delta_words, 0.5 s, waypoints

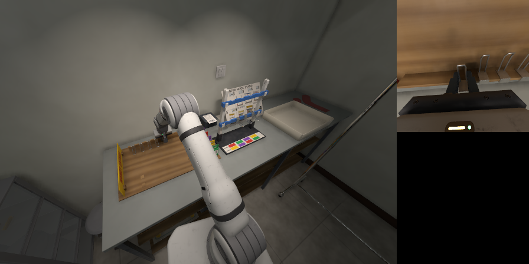R -246 658 679, -17 93 34, -90 0 -44, 19. Base. Head -14 41. Camera 715, 0 66 75, 100 0 0

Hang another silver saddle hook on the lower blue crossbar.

R right 81 up 68 near 11 tipaway 0 close 19 B500500500
